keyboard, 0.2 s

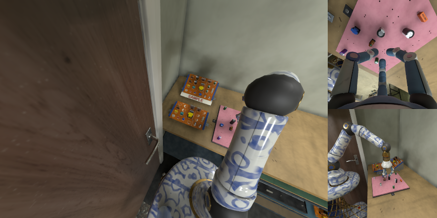R 471 594 337, -2 100 0, 97 2 -25, 22, tips 0 -19 146, 17 10 146, -17 10 146. Base. Camera 678, 0 81 59, 100 0 0

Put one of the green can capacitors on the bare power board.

> d49 f8 s7 e6
